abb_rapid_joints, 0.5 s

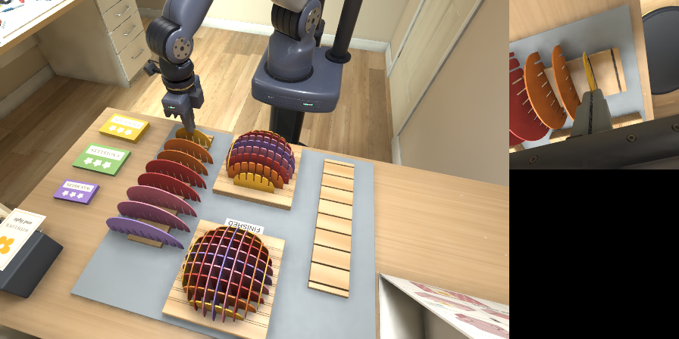R joints 29 34 98 1 48 60, 422 -196 945, 1 0 -100, -100 -2 -1, 1. Torso joints 542. Base. Camera 879 85 1441, -59 -14 -80, -25 97 2
MoveAbsJ [28.7,34.1,97.7,0.6,48.0,59.9], vmax, fine, tool0;
g_MoveTo 1.2;
Set_torso [542.1];
Set_base [0.0,0.0,0.0];

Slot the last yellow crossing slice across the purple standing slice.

MoveAbsJ [18.2,22.9,97.9,0.3,59.0,40.4], vmax, fine, tool0;
g_MoveTo 0.1;
Set_base [-0.1,-0.1,0.0];
